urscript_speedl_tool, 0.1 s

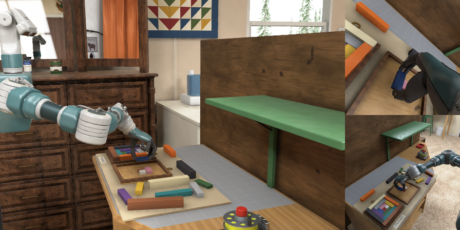R -132 449 1431, 0 100 1, 95 0 32, 47, tips 16 14 124, 24 76 126, 6 77 125, -10 43 57, -22 42 51. Base. Camera 517, 0 19 98, 100 1 0

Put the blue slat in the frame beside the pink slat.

speedl(in_tool([-0.021, -0.010, 0.038, 0.00, 0.00, 0.00]), a=5)
rq_move(170)
set_thumb([0.001, 0.028, -0.006])
set_index([-0.004, -0.019, -0.007])
set_middle([-0.003, -0.012, -0.011])
set_ring([0.000, 0.000, 0.000])
set_little([0.000, 0.000, 0.000])
set_base([0.000, 0.000, 0.00])
